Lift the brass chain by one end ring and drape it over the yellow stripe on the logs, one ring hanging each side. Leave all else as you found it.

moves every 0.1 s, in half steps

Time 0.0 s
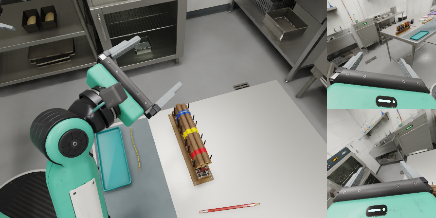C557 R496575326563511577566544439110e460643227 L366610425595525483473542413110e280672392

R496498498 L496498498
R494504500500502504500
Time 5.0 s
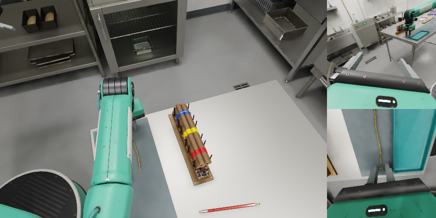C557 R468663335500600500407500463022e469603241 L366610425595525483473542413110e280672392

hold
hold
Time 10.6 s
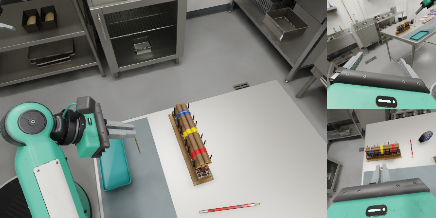C557 R479614307571565526534500406007e460633221 L366610425595525483473542413110e280672392

R506490502
R517480507
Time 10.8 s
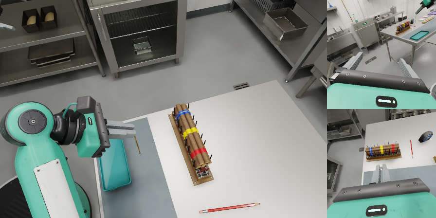C557 R480613307571565526534500406007e460632221 L366610425595525483473542413110e280672392

R534464512
R550450516
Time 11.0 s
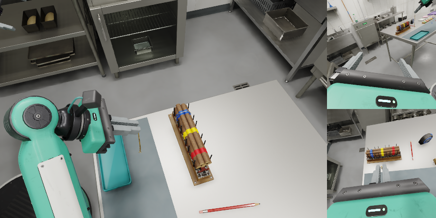C557 R483610309571565526534500406007e462630223 L366610425595525483473542413110e280672392

R561446521
R568446524
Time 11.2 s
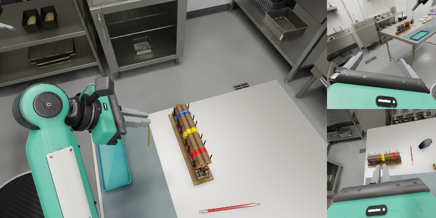C557 R490604311571566525534500406007e463626225 L366610425595525483473542413110e280672392

R574450524
R576458525
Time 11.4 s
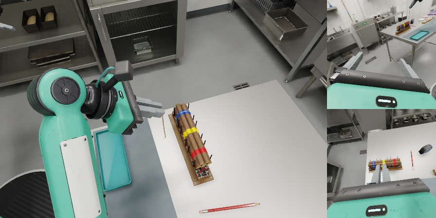C557 R499599314571566525534500406007e465621227 L366610425595525483473542413110e280672392

R577470523
R577480523
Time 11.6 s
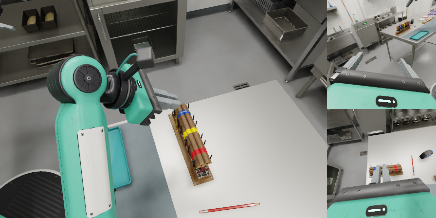C557 R507596316571566525534500406007e466617229 L366610425595525483473542413110e280672392

R577490523
R571500521
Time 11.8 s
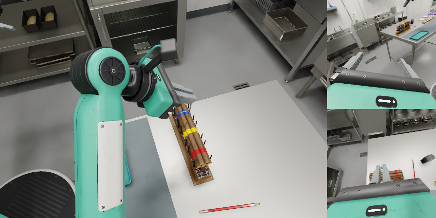C557 R516595319571566525534500406007e466614231 L366610425595525483473542413110e280672392

R563516520
R552530515
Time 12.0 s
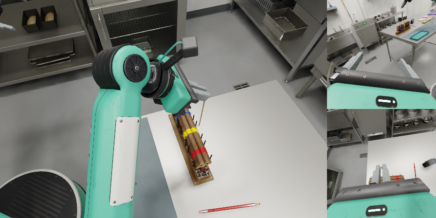C557 R523596321571566525534500406007e467613232 L366610425595525483473542413110e280672392

R535542510501498498500
R517548505
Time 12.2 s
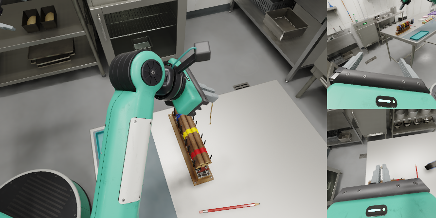C557 R528601323571565526534500406007e467614232 L366611425595525483473542413110e280672392

R503550499
R489550495
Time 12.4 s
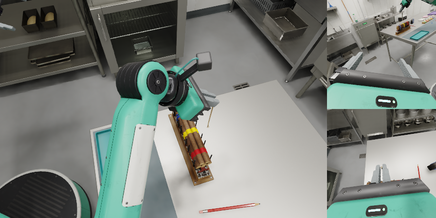C557 R529607323571565526534500406007e466616230 L366610425595525483473542413110e280672392

R475544492
R465536490e491518479
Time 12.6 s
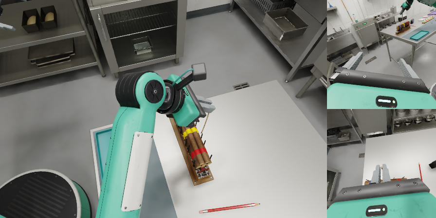C557 R527612322572565526534500406007e465620228 L366610425595525483473542413110e280672392

R454526485e488518476
R446518484e490524483
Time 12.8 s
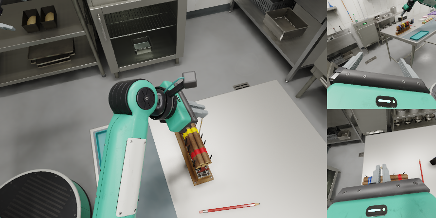C557 R522616321572565526534500406007e464622225 L366610425595525483473542413110e280672392

R442512483e490526483
R440516482
